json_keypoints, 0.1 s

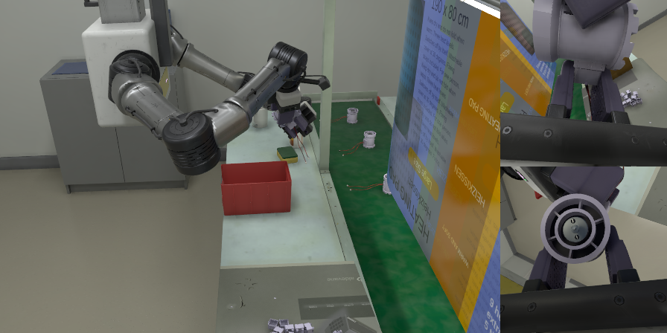R 427 -261 1212, -5 42 -90, 27 -87 -42, 41. L 464 -253 1164, -19 -97 12, -76 7 -65, 21. Base. Camera 327 -1498 1712, 1 88 -47, 100 -3 -4
{"right": {"points": [432.8, -311.8, 1320.9, 418.8, -234.5, 1225.1, 435.6, -287.5, 1199.5]}, "left": {"points": [486.7, -136.1, 1149.4, 448.4, -251.7, 1150.4, 479.6, -254.4, 1177.3]}, "base": [0.0, 0.0, 0.000]}

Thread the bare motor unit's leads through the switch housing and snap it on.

{"right": {"points": [433.1, -311.9, 1320.2, 420.8, -239.2, 1222.1, 434.8, -283.6, 1200.8]}, "left": {"points": [486.0, -136.2, 1150.4, 455.3, -252.4, 1158.6, 470.4, -253.7, 1171.7]}, "base": [-0.1, 0.1, 0.000]}
